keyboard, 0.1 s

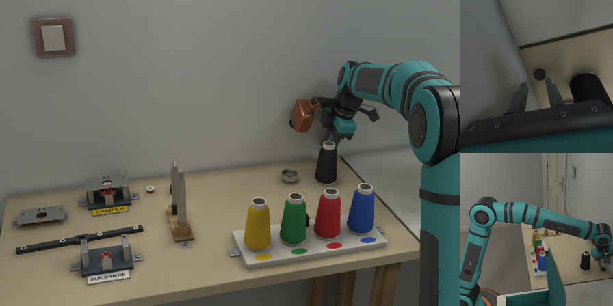R 273 681 1328, -23 95 20, 21 25 -94, 36. Camera 734, 1 47 88, 100 -1 0

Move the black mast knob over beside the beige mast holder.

-
